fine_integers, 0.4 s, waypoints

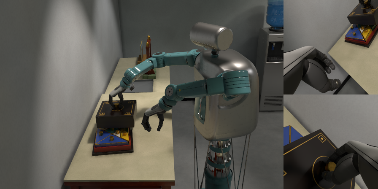R 596 -231 190, 0 0 -100, 100 -6 0, 16, tips 16 31 124, 21 62 125, 3 62 125. L 422 270 301, 0 0 -100, -94 35 0, 28, tips 15 -25 124, 21 -68 125, 4 -68 125. Base. Camera 552 1497 1032, -6 -91 -41, -99 9 -6
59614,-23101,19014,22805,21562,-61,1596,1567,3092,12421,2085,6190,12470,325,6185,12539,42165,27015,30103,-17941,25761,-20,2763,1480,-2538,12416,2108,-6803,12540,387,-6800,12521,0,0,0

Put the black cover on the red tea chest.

63674,-10205,19232,21644,22743,-50,147,1472,4894,11821,2024,5133,12122,404,5302,12155,42103,27034,30088,-17940,25767,-39,2762,1498,-2471,12420,2155,-6790,12538,390,-6761,12517,-2,5,2
